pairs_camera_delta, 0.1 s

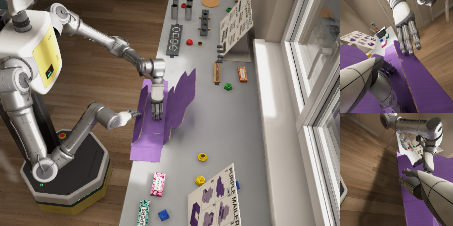R -229 79 1608, 0 65 76, 46 -67 58, 39, tips 31 105 101, 29 155 104, 5 165 110, -19 156 106. L -78 -19 1711, -1 68 73, -5 -73 68, 104, tips 9 10 133, 25 -113 135, 7 -113 135, -11 -113 131. Base. Camera 2056, 2 -67 -74

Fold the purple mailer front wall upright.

R: position x=-19 y=+4 z=+7 rotation rx=+6.7 ry=+1.1 rz=-3.5 grip=+1 thumb thumb_x=+0 thumb_y=+0 thumb_z=-1 index index_x=+0 index_y=+0 index_z=+0 middle middle_x=+0 middle_y=+0 middle_z=+0 ring ring_x=-2 ring_y=-2 ring_z=+3 | L: position x=-2 y=+4 z=+6 rotation rx=+1.8 ry=-0.1 rz=+0.7 grip=-12 thumb thumb_x=+0 thumb_y=+0 thumb_z=+0 index index_x=+0 index_y=+0 index_z=+0 middle middle_x=+2 middle_y=+9 middle_z=+2
